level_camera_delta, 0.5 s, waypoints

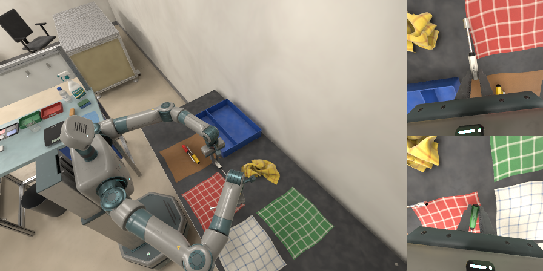R 28 1083 424, 1 100 0, 20 0 -98, 21. L -74 1082 686, 0 100 0, -86 0 -50, 21. Base. Camera 1150, -10 77 63, 99 13 0

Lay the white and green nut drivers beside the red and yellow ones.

R385494598501569501479 L414494582500500501479 B500500500
